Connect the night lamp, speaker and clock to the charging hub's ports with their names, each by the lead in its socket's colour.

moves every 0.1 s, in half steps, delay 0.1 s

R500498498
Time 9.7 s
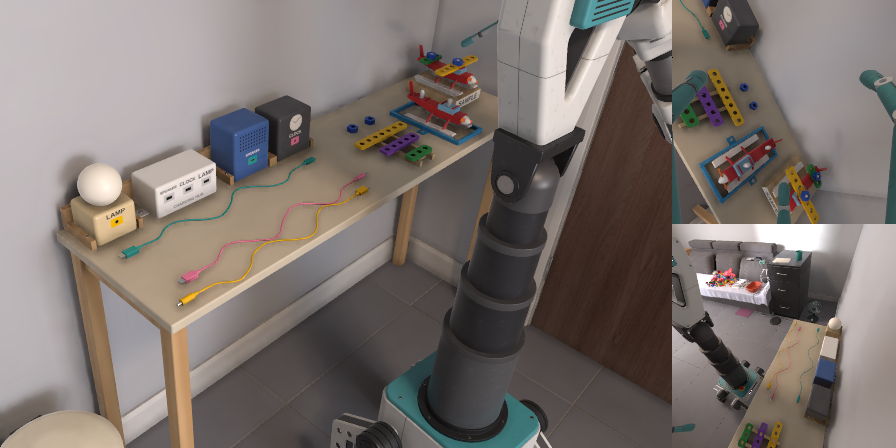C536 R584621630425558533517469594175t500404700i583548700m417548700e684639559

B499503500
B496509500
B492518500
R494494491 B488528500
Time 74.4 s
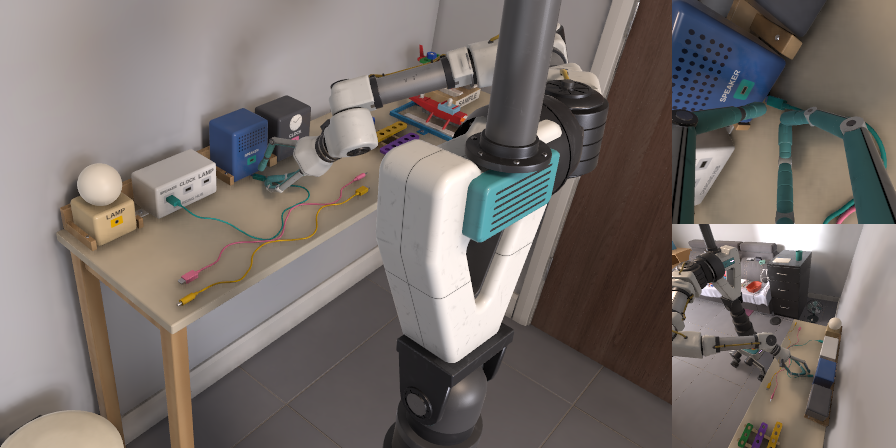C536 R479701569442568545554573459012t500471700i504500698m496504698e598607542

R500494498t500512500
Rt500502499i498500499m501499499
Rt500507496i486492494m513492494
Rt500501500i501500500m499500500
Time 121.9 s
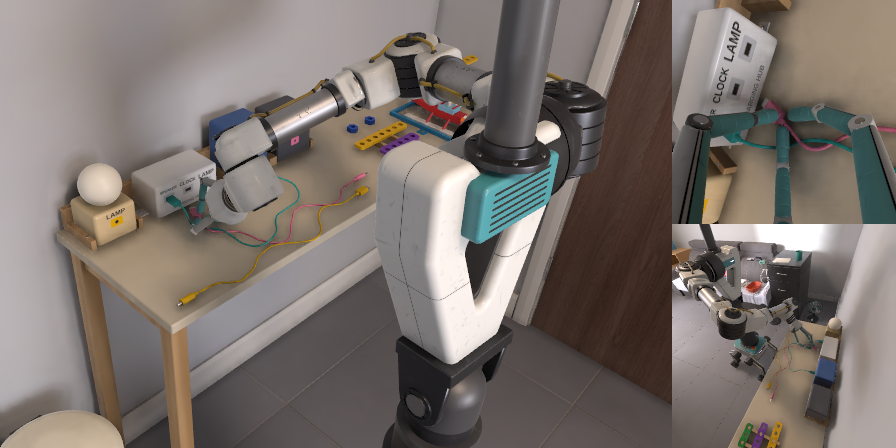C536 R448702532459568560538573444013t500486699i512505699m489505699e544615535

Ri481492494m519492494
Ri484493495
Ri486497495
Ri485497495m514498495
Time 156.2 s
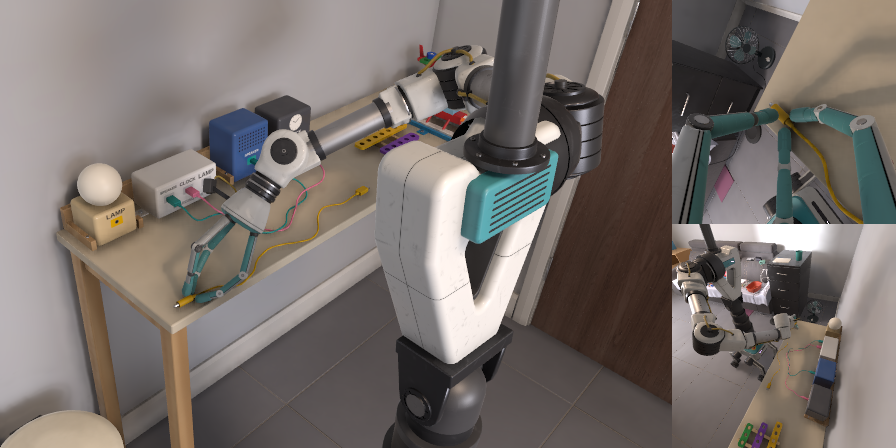C536 R453701474450569448548572550015t500486700i512507699m488507699e568621541

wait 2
R501504496m500502501
hold
R501504496i501503501
Rm499504502
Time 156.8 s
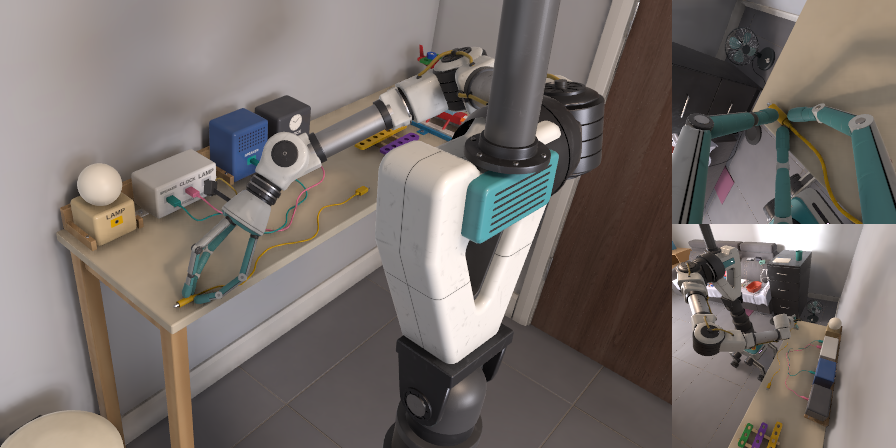C536 R453702474450569448548572550013t500486700i511505699m489505699e568621540

Rt500487500i487495497m513495497
Rt500485500i481492495m519492495
Ri485493496m515494496
Ri487498497m513499497
Ri487501496m513501496
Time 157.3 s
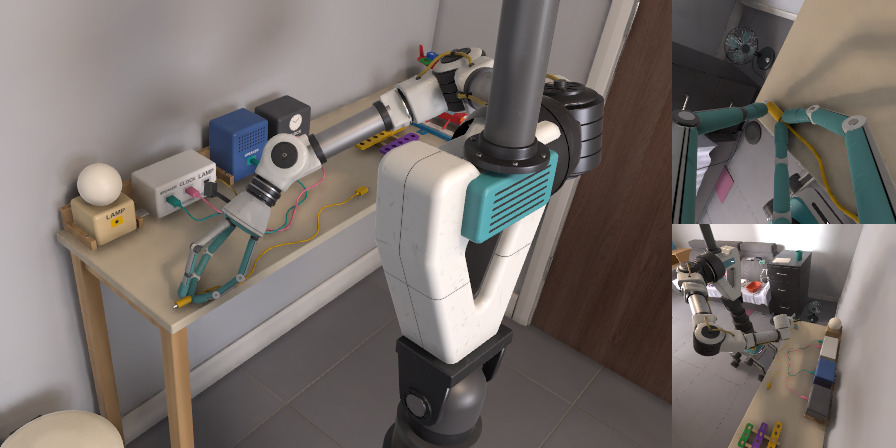C536 R454703474450569448548572550015t500472700i507500699m493500699e568622540

hold
Ri487500496
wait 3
R500486498
R500472498502502500500
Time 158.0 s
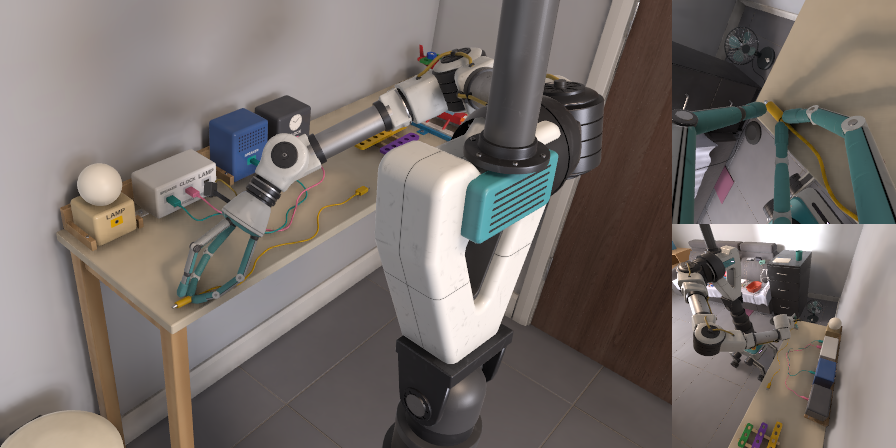C536 R454703474450569448548572550015t500471700i507501699m493501699e568622540

R496458499504510497500
R494452501505518495500
R489454504507530493500e469400510
R485456505508538490500e448368504
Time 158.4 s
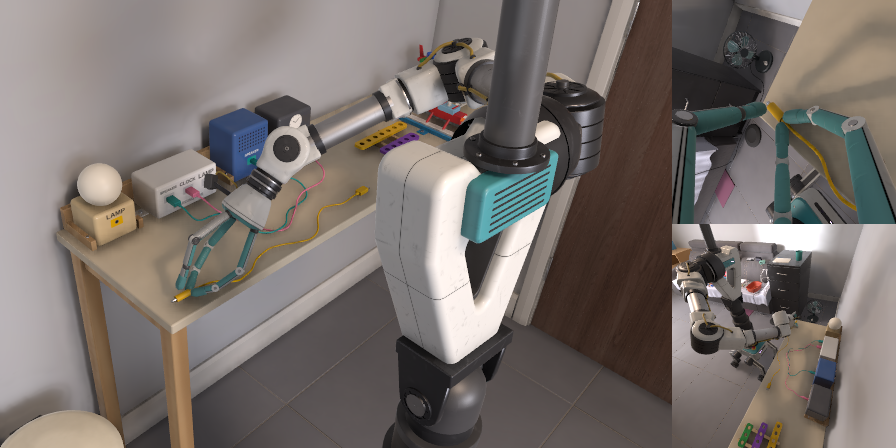C536 R453698474448571451551571549016t500471700i507502699m493502699e567616542

R483458507508544488500e436358494
R482462510508546488500e436370486
R478466514506548489500e439394480
R475468517506550489500e449430480
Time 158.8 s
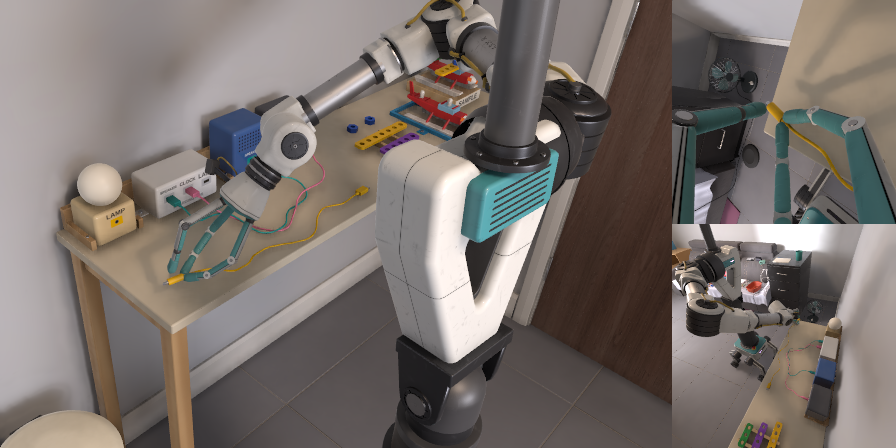C536 R450692477443575466565566539016t500471700i507502699m493502699e558594541

R471472518504550491500e460462483
R469472520503550493500e469484488
R468478523503550495500
R466482523501550496500
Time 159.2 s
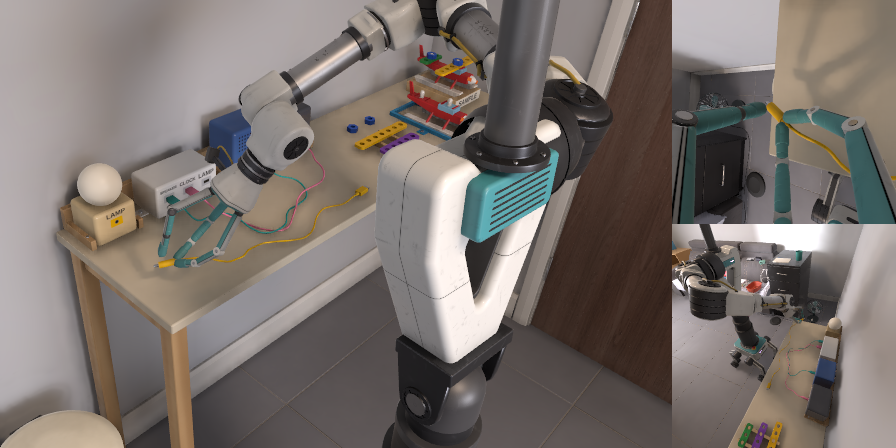C536 R446687481441579484576562521016t500471700i507502699m493502699e551586538

R466486523502550498500
R465492521500550500500
R467498521500550502500e458522484
R465504521501550504500e453524481
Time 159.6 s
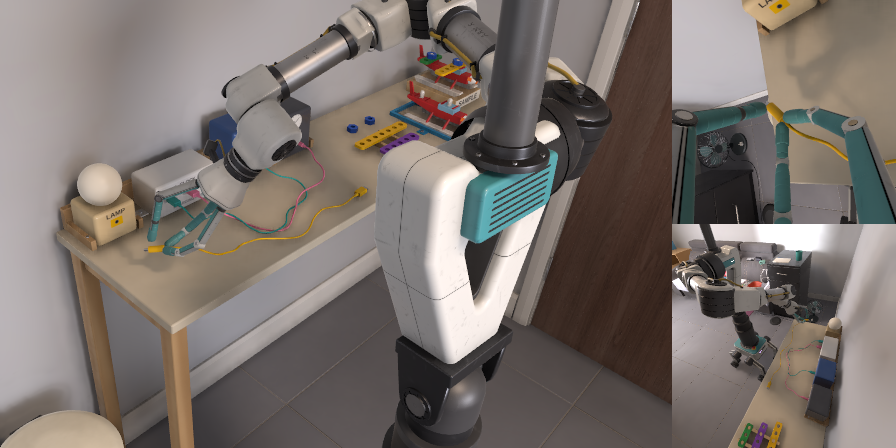C536 R440685486440580500580560500016t500471700i507502699m493502699e545588537

R467508521503548505500e451526479
R467512521504548507500e448534476
R467514521504548509500e448532476
R467514521504548509500e440524467
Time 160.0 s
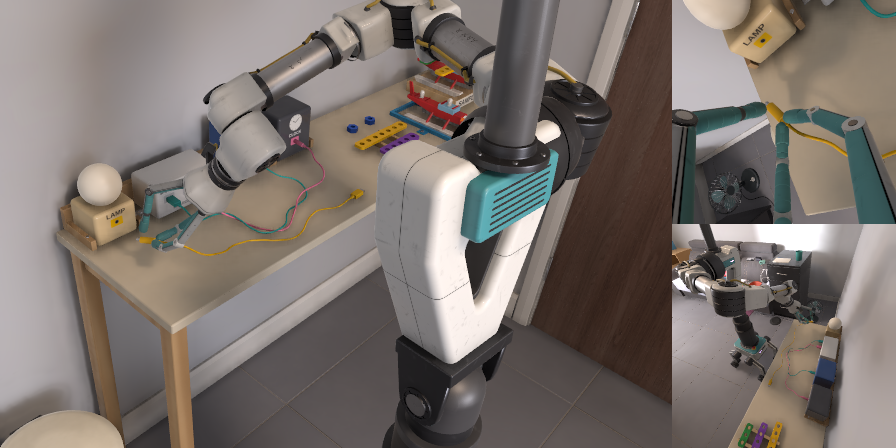C536 R435687491441579517576562479016t500471700i507502699m493502699e537592533

R465514519506548511500e435522462
R465514519508548511500
R465514521508542509500
R465512521506536509500
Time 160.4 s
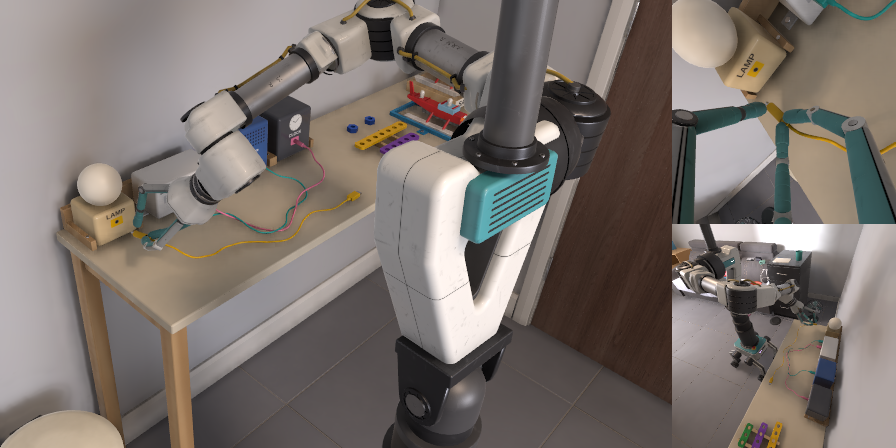C536 R430689496444575535564566461016t500471700i507502699m493502699e527596528

R470514522
R472512522503512504500
R481508516
hold
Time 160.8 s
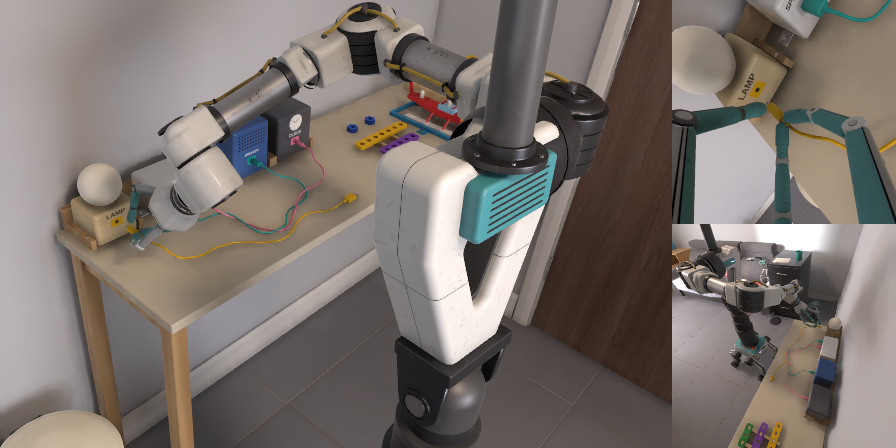C536 R425692501447572545555569453016t500471700i507502699m493502699e521600524

hold
hold
hold
hold
R493496507
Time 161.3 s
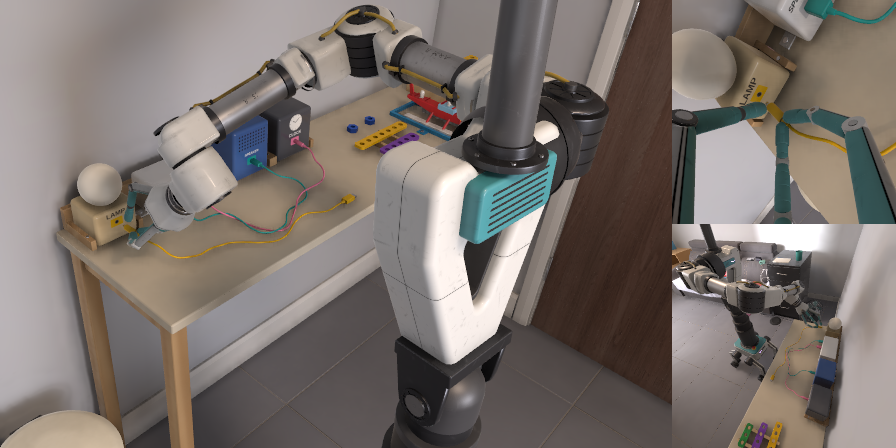C536 R423692502447572546554570453016t500471700i507502699m493502699e521601523

R487494515
R483496518
R484500511
R487502505
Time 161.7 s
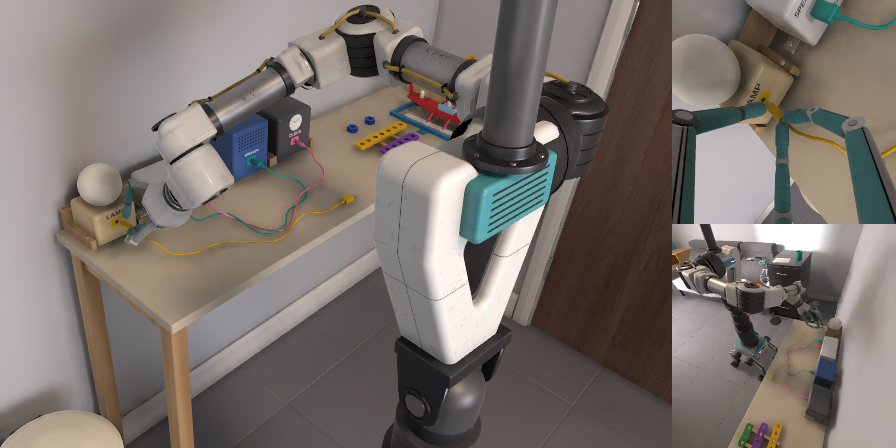C536 R421692505448572546555570453016t500471700i507502699m493502699e521601523

R488504502
hold
R494502501
hold
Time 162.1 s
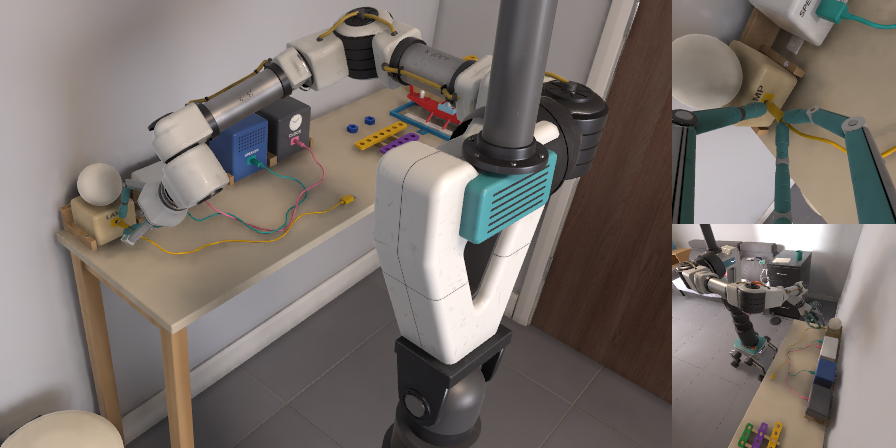C536 R420693506448572546555570453016t500471700i507502699m493502699e521602523

hold
hold
hold
R498498498
R496498501
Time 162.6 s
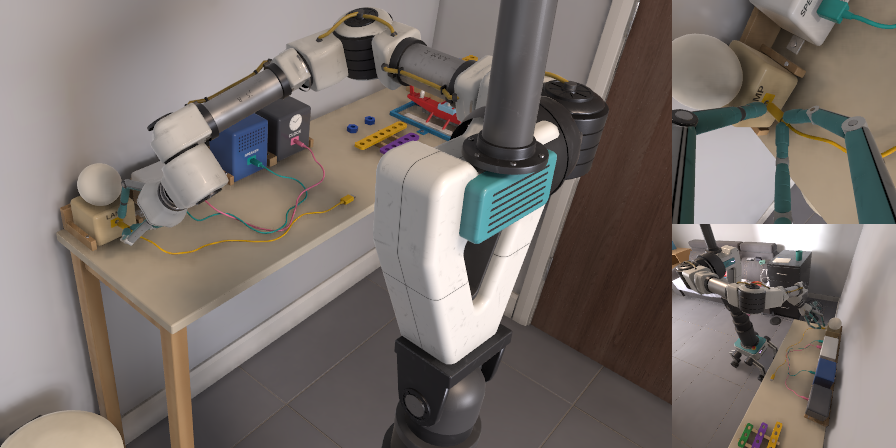C536 R419693506447572546554570453016t500471700i507502699m493502699e521602523

R495498503505500505500e498498498
R493496504508500511500
R491496504511500514500
R489494506513502516500
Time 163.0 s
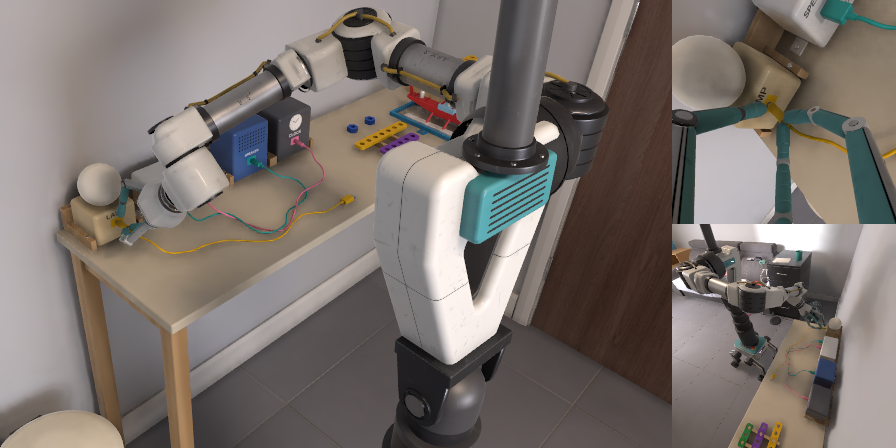C536 R419693506445569547552572455016t500471700i507503699m493503699e520602522

R489496508513502516500
R488496511513502516500
R484496513
R483494516507500507500
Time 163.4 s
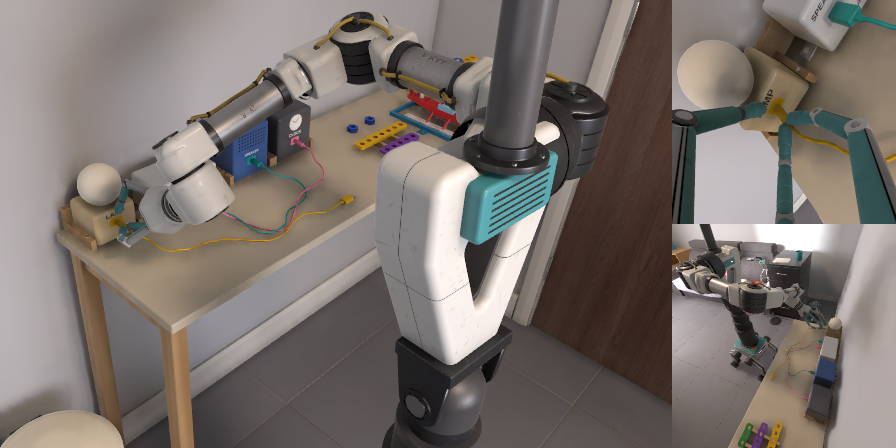C536 R417692507440561552546579460018t500471700i507506699m493506700e519603521

R483494516
Ri487492495m513493495
R493498505
R500502502i487490495m513491495
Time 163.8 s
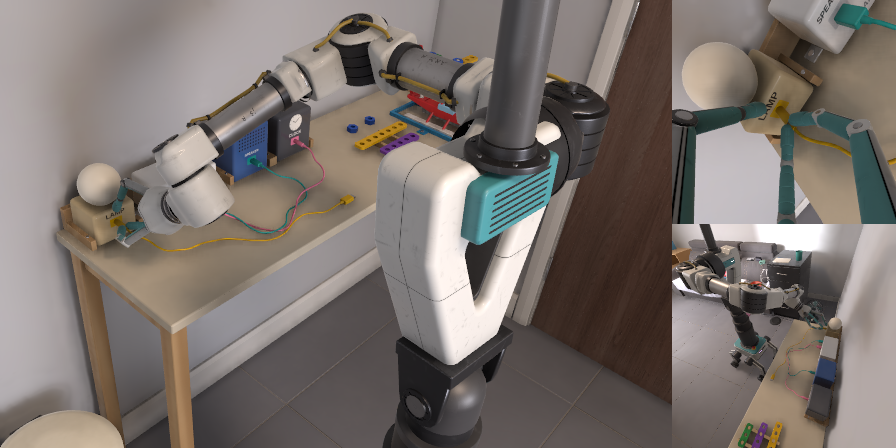C536 R416692508439560552545580461021t500471700i507509700m493508700e519604521

R504502497m512491495
R507502495
hold
hold
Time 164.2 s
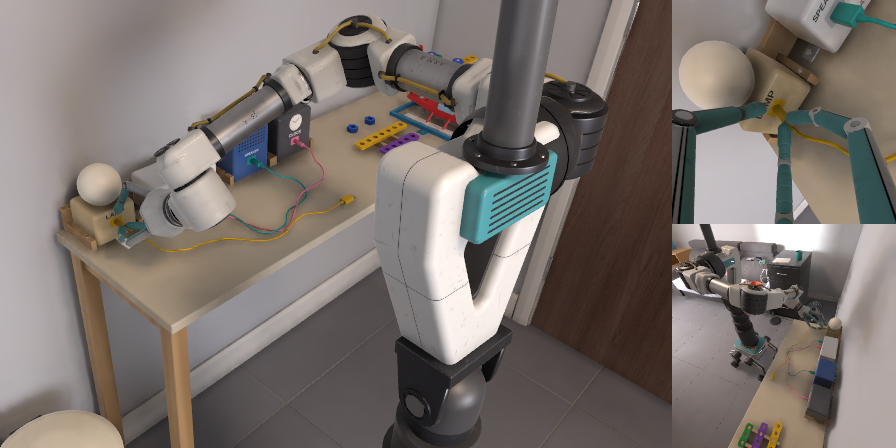C536 R417692507439559553545581461017t500471700i507504699m493504699e519605521

hold
Rt500503500i500501500m500501500
R502494498t500509500
R513484491t500512500e502486502
R527472484500502500500t500503500i499499500m502500500
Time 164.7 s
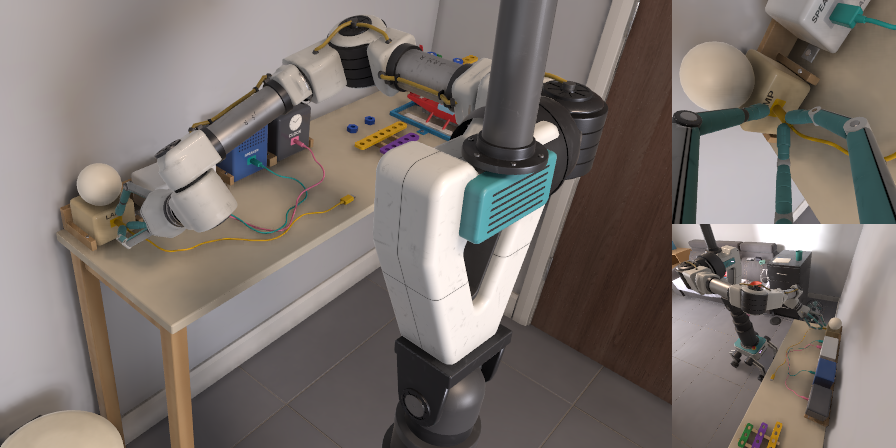C536 R417692507439559553544581462013t500478700i507504700m492504700e519605521

R553462489497510496500t500503498i491494497m510495497
R576460503495520495500t500505500i505503500m495503500
R599468525492532491500e537474531
R613476543490540490500t500503501
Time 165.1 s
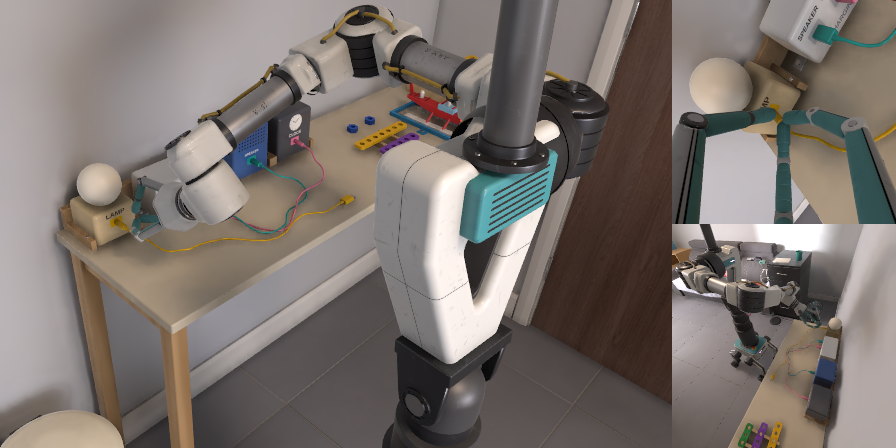C536 R426687507443561556543580457008t500485699i507504699m493504699e521601523

R619482554487546488500
R622486559486548489500
R622490561486548491500e563494539
R622492561486548493500e567494538
